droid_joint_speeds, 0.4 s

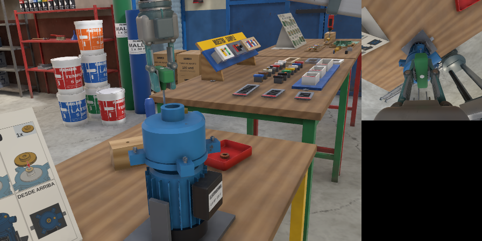R joints -8 102 199 199 -1 -103 -135, 875 112 309, -3 -2 -100, -61 -79 3, 20. Torso joints 613. Base. Camera 490 680 451, 50 -81 -31, -86 -51 -5

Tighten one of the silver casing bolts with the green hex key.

[-0.01, -0.02, -0.004, -0.004, -0.02, 0.04, -0.98, 0.88, 0.000, 0.000, 0.000, 0.000]
